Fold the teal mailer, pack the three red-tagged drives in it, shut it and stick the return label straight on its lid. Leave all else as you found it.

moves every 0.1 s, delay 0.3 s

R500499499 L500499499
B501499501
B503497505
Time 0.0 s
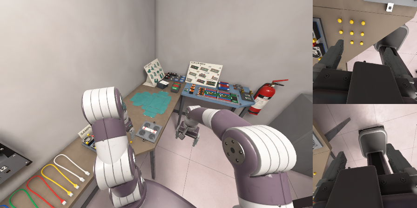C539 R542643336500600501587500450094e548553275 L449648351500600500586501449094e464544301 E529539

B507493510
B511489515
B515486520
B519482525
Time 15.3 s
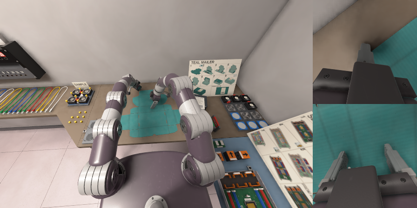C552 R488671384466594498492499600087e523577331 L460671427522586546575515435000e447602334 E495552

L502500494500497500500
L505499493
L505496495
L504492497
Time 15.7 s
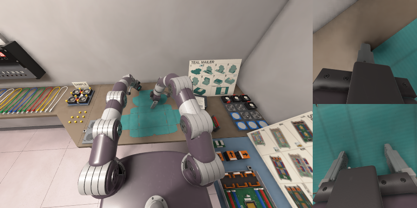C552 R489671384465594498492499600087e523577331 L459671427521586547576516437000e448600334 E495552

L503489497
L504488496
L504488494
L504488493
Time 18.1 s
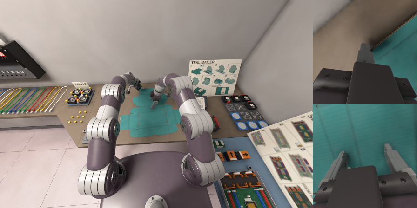C552 R489671384466594498492499600087e524577331 L461663420518587545570521432000e450586330 E495552

L510503480496517510500
R500510498 L510504480496516509500
R500510498499500500500 L510505482495516508500
L508504484495517507500
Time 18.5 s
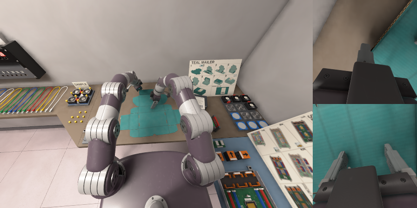C552 R489671384466594498492499600087e524577331 L463661414512591539548529417000e453582328 E495552

L506505486496516506500
L505504488497513505500
L505497494498508503500
L505488503
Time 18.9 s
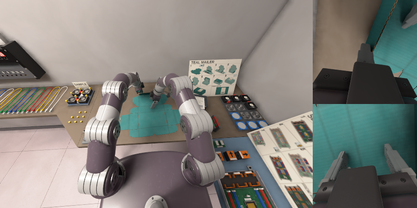C552 R489671384466594498492499600087e523577331 L466662407509595531520529406000e455579326 E495552

L507481511500500501500
R501508498499500500493 L510480516501499502525
R501497496 L512485513502499502500
R501485492499500501491 L513492507502500501540
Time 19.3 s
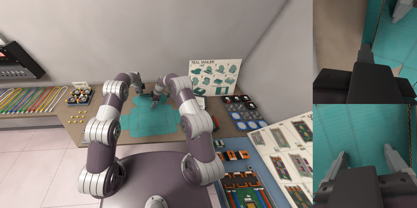C552 R489671384466594498492499600087e523577331 L467661406508595529510528405000e456578326 E495552

R504477477499499503500 L515495504502500500540
R509479460500499503492 L517496503503500500540
R512488450500499503500 L516504503503500500540
R513495448499499503495 L511512504503500500540
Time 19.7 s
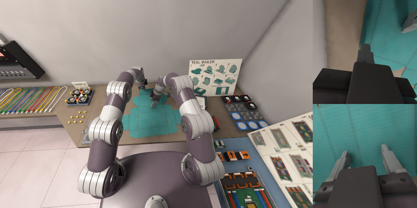C552 R489669381465594497492500600073e524575328 L472655410505595531510530405000e459580326 E495552

R513500450499498503500 L506516504503500500518
R512503453499498503500 L503515503
R509509462 L502512502502500500500
R505515474499499501500 L502509501
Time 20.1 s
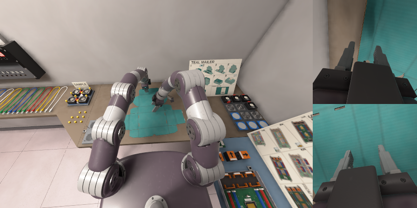C552 R493663364461592497491499600060e527561318 L478657412505594534510534406046e462583327 E495552

R503517487499499501500 L501508501502500500500
R501514494 L501508501
R500512498499500501500 L501507501501500500500
R500510498500500501500 L501506500501500500500
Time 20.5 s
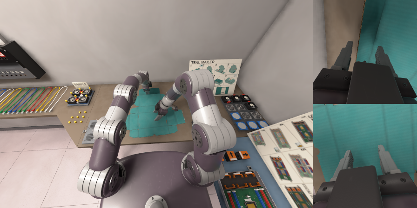C552 R496668348458591496489500599060e530559313 L479663414505593537510536407055e463587328 E495552

R500509498
hold
hold
R500509498 L500500500
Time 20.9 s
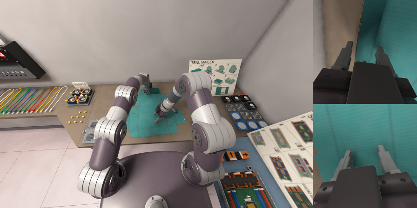C552 R497671348456590496489499599059e530560315 L479666415505592538510538408055e463589329 E495552

hold
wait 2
L501500500
hold
hold
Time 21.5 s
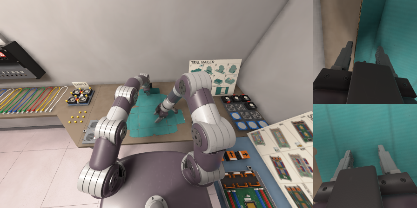C552 R497671348456590496489499599059e530560315 L480666415505592538510538408055e464589329 E495552

hold
R500508498 L501503494500500500473
L501507489499500500460
L501507488499500500465
R500507499 L501517485496500500481
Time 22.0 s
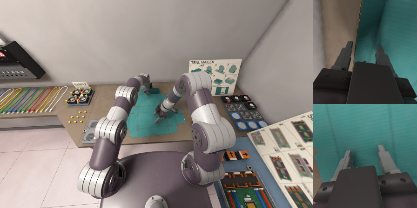C552 R497671348456590496489499599059e530560315 L480666415505592538510538408055e464589329 E495552

L501519491
L500517500
L499508503
L499496502
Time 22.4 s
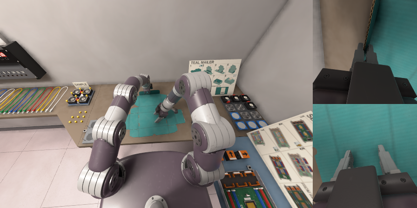C552 R497671349456590496489499599059e530561317 L480665412505592538510538408007e464584329 E495552

L500481499501501500500
L500466496504501500500
L501459489505500500500
L502459484505500500500
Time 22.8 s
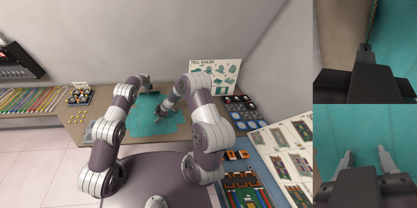C552 R497670348456590496489499599059e530560315 L480664409504593536510535407003e464583327 E495552

L502459478505500500500
L502461473505501501500
L503463466506501501500
L503466462507500501500
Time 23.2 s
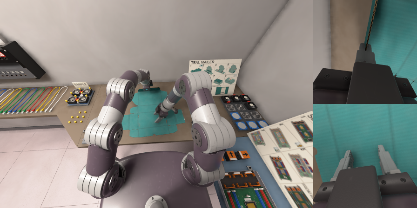C552 R497671348456590496489500599059e530560315 L481649405504591542510542410002e463569319 E495552

L504470459508500501500
L504475458509500502500
L504481456510500502500
L503485454509500502500
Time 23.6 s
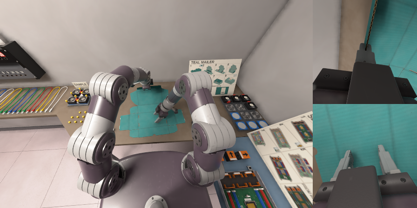C552 R497671348456590495489499599059e530560315 L482633393502585553510552415002e462553303 E495552

L503490452508500502500e491490455
L503495453508500502500e491491461
L502500458506500502500e492493470
Re498502506 L500503470503500502514e494496480
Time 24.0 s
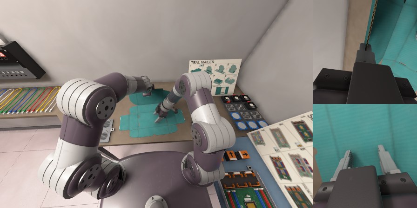C552 R496671348456590495488499599059e530561315 L484623372500574567509567426002e458544278 E495552

L496504500498500501500
L494503532493501499509
L495507553489501498500
L495512563487500498515
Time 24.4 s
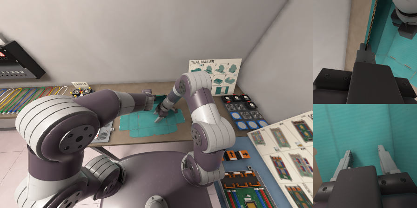C552 R496670348456590495488499599059e530560316 L486622358499567574508574433011e456542269 E495552

L494521565485500498500
L493529563485501498530
L495536556485501497500
L494538546487501497500
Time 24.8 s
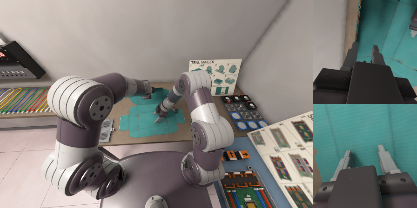C552 R497671348456590496488499599059e530560316 L484625376500577564508564423035e461542286 E495552

L485525527493501498500
L472507509
L459495499
R500505498499501499506 L452494497500498499500
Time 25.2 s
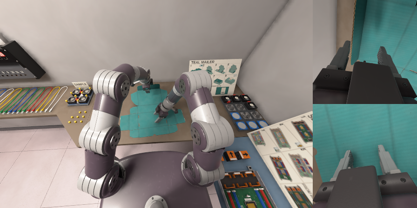C552 R497670348456590495488499599059e530560315 L481640398503590544509544411065e463558312 E495552

R503496498499501498500 L458495497497492494500
R508486499500500496509 L469496497495486489491
R523481502501500494500 L475496497494482486500
R539484502501500493509 L478496496493480485484
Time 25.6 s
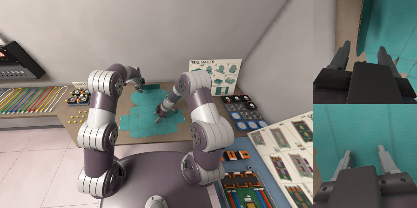C552 R497670348457590495489500599065e530559315 L463640400504590543512542410065e453558314 E495552

R548492502500500493500 L479497495493479484500
R551498503500500492506 L479499496493479483484
R551501503501500492500 L479502498493480484500
R549502503501500492500 L479505499492480484485
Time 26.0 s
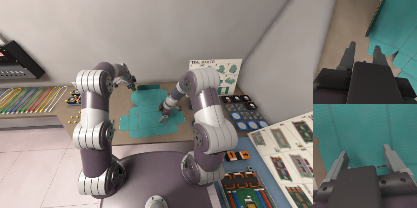C552 R509664348464593496489500599082e536553311 L452639399513592536543527414040e445558314 E495552

R541506502501500493500 L482510500493480484500
R532511502501500494500 L486516502493479483491
R520514501500500495500 L492520503493479483500
R511515500500500496500 L496521504493480484500
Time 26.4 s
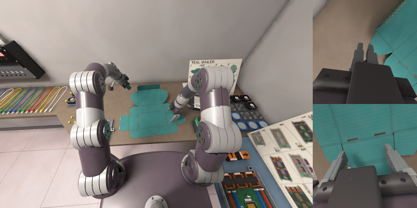C552 R529665349474596497489500599088e544553311 L443641398525591532571505430009e437562317 E495552

R505514499500500497500 L498522504493480484500
R502512499501500497500 L499522504493479484500
L499522504493479484500
R500508498 L500522505493480484500
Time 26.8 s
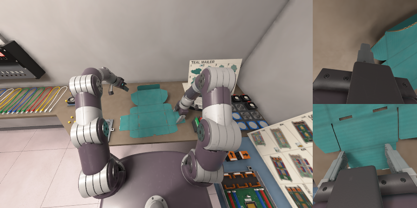C552 R536670350479598497489501599088e546556314 L440648399536588531586482451000e433568320 E495552

L500523506493479484500
L501521507494480485500
L510521506495484487500
L519519506496488491500
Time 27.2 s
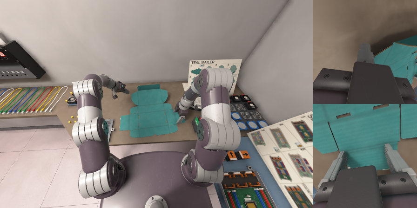C552 R537672351482598499489499599088e545557315 L440658402547581534588457481000e429577324 E495552

L527511506498494496500
L530500503
L522486493499501500500
L511473483498502499500
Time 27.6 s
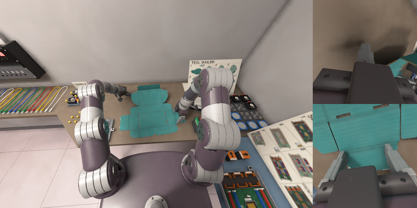C552 R537671351482598499489499599088e545557315 L443667405553575540580440507000e428584327 E495552

L507469476497503499500
L507469473496504500500
L507472470495504500500
L507474467496503500500
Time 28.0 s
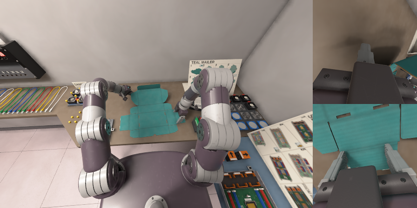C552 R537671351482598499489499599088e545557315 L452662403554575539579439508000e433578326 E495552

L506478463496503500500
L506481458495504500500
L506486455495504500500
L505491453496503500500
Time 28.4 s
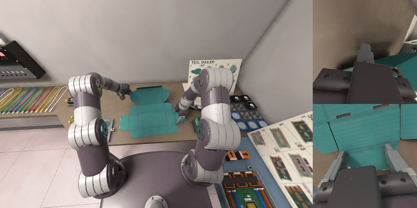C552 R537671351482598499489499599088e545557315 L454651391555577533579439508000e434565318 E495552

L503496452496503499500
L502500453496503499500
L503504458496504500500
L504508464496504500500
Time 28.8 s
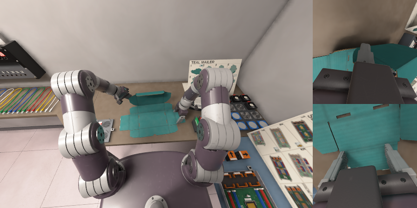C552 R537671351482598499489499599088e545557315 L456645372557578526579440508000e435554307 E495552

L505510470
Re500505503 L504512472497502500500e499496498
L504513473497502500500
L503515475497502500500
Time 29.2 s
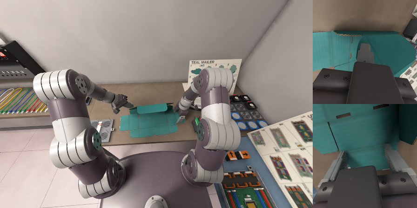C552 R537671351482598499489499599088e545557315 L457646355558579520579439508000e435548300 E495552

L503517477497502500500
L503517479497502500500
L502511487
hold
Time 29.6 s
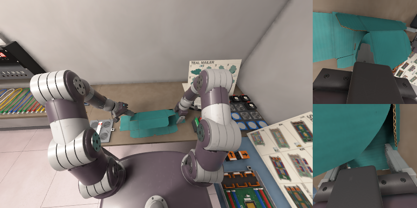C552 R537672351482598499489499599088e545557315 L458653344559579517579439508000e435549299 E495552

hold
L501500500
L500499502
L495492511501500500500
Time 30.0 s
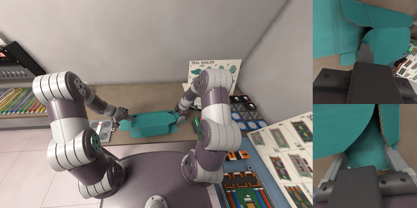C552 R537672351482598499489499599088e545557315 L458657338559579514579439508000e434550300 E495552

L488485521502499500500
L484484525502498500500
L483486524502498501500
L480488522502498501500
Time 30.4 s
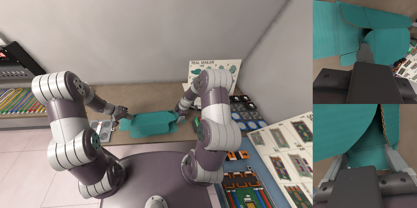C552 R537672351482598499489499599088e545557315 L456654343559579515579439508000e433550300 E495552

L478489517502498500500
L486487500
R500505498499501501490 L496484481501501501500
R498493498499501503500 L502483471504508503500
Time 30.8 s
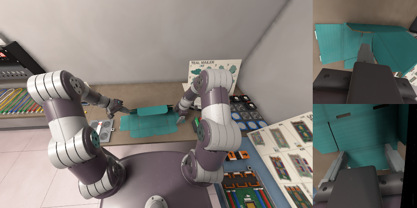C552 R537672351482598499489499599088e545557315 L448649351559579518579439508000e431550300 E495552

R491481498498500506483 L503485470506515505500
R473476499499500508500 L504486469508520506500
R455481497499500509484 L507489468508521506500
R445490496499500509500 L512495470508521506500
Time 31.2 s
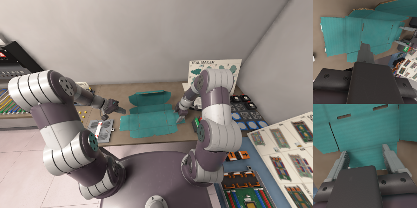C552 R536670350480598498489500599064e545557314 L446643343558580518581441500000e430545293 E495552

R442495498499500510484 L516501474508522507500
R441498498499500511500 L520506478508522507500
R442498497499500511495 L522510481508522507500
R443498497499500510500 L523513483508521506500
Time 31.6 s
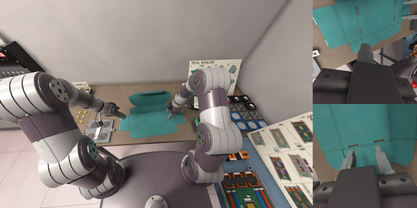C552 R517664350469595496489500599033e540554311 L450640331554583511581451470000e435540284 E495552

R445500497499500509500 L523513484508521506500
R456507497499501508500 L523514485508521506500
R469514498500501508500 L523514486508521507500
R484516499500500506500 L523514487508520507500
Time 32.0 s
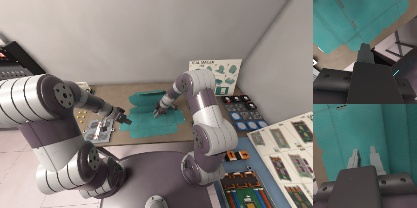C552 R493663349456590495489500599025e530556312 L459645323548587505571464440000e440539281 E495552

R494515499500500504500 L523513487508520506500
R498512499500500503500 L523513486508520506500
R500510499 L522513486508520506500
R500508499500500501500 L522514487508521506500
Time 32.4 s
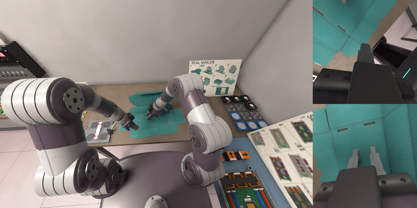C552 R481670349448585494489501599025e524564315 L470652317539592502549480415000e447540280 E495552

L522515489508520506500
Re498502506 L522518491507517505500
L522521492505514504500
L518522495503508502500e517515512
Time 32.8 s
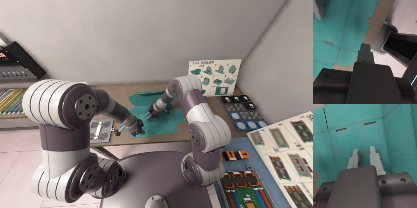C552 R481671350446584494489500599025e524565317 L478657313532595502526493404000e452541281 E495552

L514522498e514516513
L509519500
L506514501
L503509501
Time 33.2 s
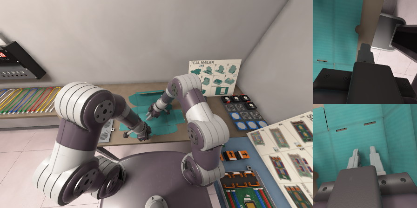C552 R481671349446584494489500599025e524565318 L487666310527596503510501400000e460546284 E495552

L501507501
L500504501
hold
hold
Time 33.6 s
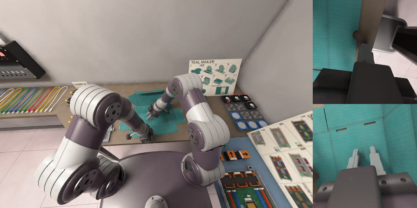C552 R481670349446584494489500599025e524564317 L489671310527596503510501401000e462550287 E495552

R500508499 L500502505500499500500
R500509499 L501502509500498500500
L500502513
L500502513
L500498510
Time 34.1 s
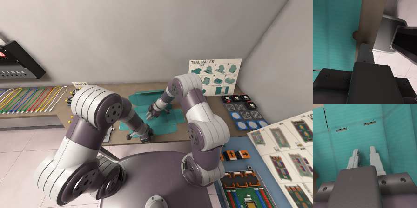C552 R481670350446584494489499599025e524564318 L489672310528596503510500401000e463551287 E495552

L501493507
L501487508
L500484508
L500484510
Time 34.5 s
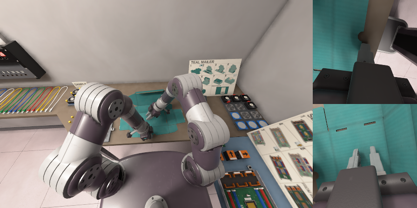C552 R481670350446584495489499599025e524564318 L489671313527596503512500401000e463551290 E495552

L500487510
L501498502
L501510493
L499515490
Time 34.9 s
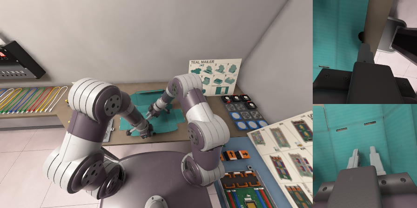C552 R481670350446584495489499599025e524564318 L489666315527596503512499401000e462547289 E495552

L495515490
L494509499
L495503507
L497495510
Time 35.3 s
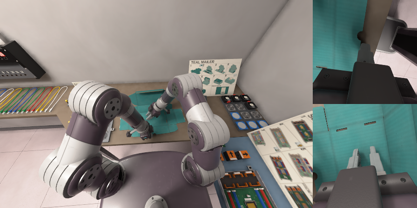C552 R481670350446584494489499599025e524564317 L489669312527596504512500401000e462549287 E495552

L498488509
L498484511
L498484513
L497485518
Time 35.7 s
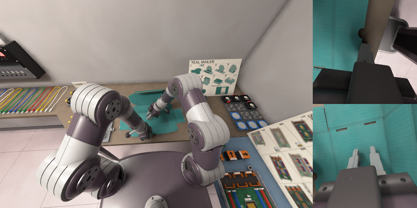C552 R481670350446584494489499599025e524564317 L487671313528596503512500401000e461551289 E495552

L496486522
L492487529
L489489533
L486495534
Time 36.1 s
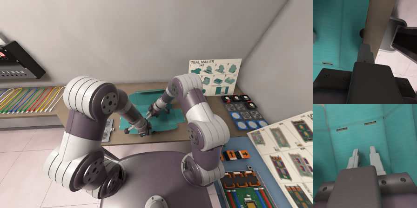C552 R481670350446584495489499599025e524564318 L486665317527596502511499401000e460546290 E495552

L485502530
L487505523
L489507518
L491509515
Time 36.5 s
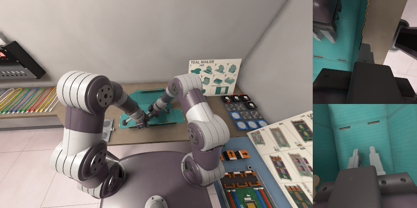C552 R481670350445584495489499599024e524564318 L482659327528596503511500401000e457544293 E495552

R499509497499500499500 L494508510
L495500493
L495492477
L492494466500500500500e496488479
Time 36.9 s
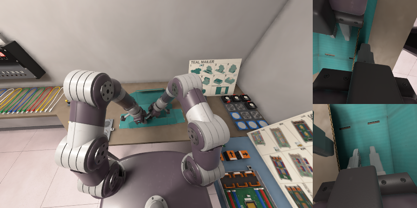C552 R481670350445584495489499599024e524564317 L478662335528596503511500401000e455547298 E495552

L489501465500499500500e494491484
L486505473500493498500
L486506481499487497500
L486506485499484496500
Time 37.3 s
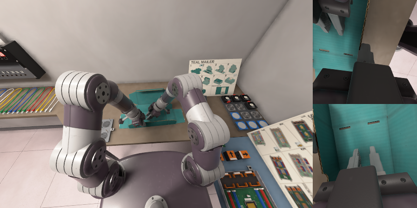C552 R481670350446584495489499599024e524564317 L476661327528596504512501401000e454545293 E495552

L486507487500484496500
L485507488500483496500
L485506490500483496500
L483505493500483496500
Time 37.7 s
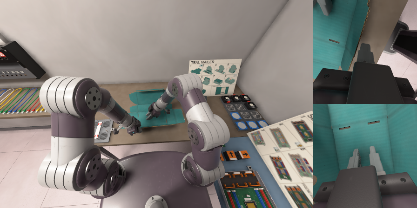C552 R481670350446584495489499599024e524564317 L470664318531594509530499405000e449545286 E495552

L481505497500484496500
L480505500500484496500
L482504502500485496500e489505500
L488502502500490498500e493502502
